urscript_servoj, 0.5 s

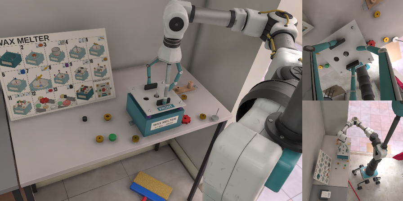R joints 97 69 -92 111 -90 91 31, 447 -301 136, -2 -2 -100, -98 -18 2, 90, tips 0 -65 199, 18 10 196, -58 36 199. Torso joints 316. Base. Camera 0 390 753, 45 -63 -64, -74 -66 13
servoj([1.6850, 1.2097, -1.6140, 1.9362, -1.5626, 1.5945, 0.5450])
rq_move(124)
set_thumb([0.000, -0.065, 0.199])
set_index([0.018, 0.010, 0.196])
set_middle([-0.058, 0.036, 0.199])
set_torso([0.316])
set_base([0.000, 0.000, 0.0000])

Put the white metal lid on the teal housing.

servoj([1.6716, 1.2122, -1.6172, 1.9376, -1.5712, 1.5781, 0.5441])
rq_move(146)
set_thumb([0.001, -0.059, 0.199])
set_index([0.018, 0.011, 0.196])
set_middle([-0.051, 0.029, 0.200])
set_base([0.000, 0.000, -0.0001])
